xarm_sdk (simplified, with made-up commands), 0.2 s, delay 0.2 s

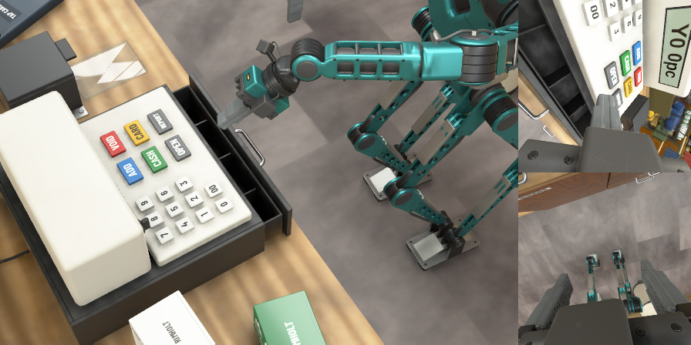R 498 -61 222, 0 0 -100, 0 -100 0, 94. L 722 146 187, 72 -18 -67, 60 -32 73, 0. Camera 1090 1063 1511, -24 -49 -84, -90 43 0
right.set_servo_cartesian([497.7, -60.8, 222.1, -180.0, 0.0, 0.0])
right.set_gripper_position(850)
left.set_servo_cartesian([722.3, 145.8, 187.1, 132.3, -7.1, 69.5])
left.set_gripper_position(0)

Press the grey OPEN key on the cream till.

right.set_servo_cartesian([497.9, -61.0, 221.9, -180.0, 0.0, 0.0])
left.set_servo_cartesian([781.9, 122.1, 176.3, 121.5, -0.3, 84.9])
